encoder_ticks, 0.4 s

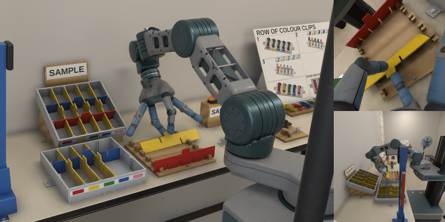R joints -29 25 52 66 12 100 -12, 540 95 47, -62 0 -78, 78 5 -62, 13, tips 0 -16 158, 124 0 138, 0 16 158, -125 0 138. Torso joints 510. Camera -513 776 636, 78 -50 -39, -52 -85 5
1719,2338,2637,2804,2179,3188,1917,13,0,-16,158,124,0,138,0,16,158,-125,0,138,510

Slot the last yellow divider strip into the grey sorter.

1692,2370,2596,2849,2197,3163,1919,13,0,-15,157,124,0,138,0,16,158,-125,0,138,510
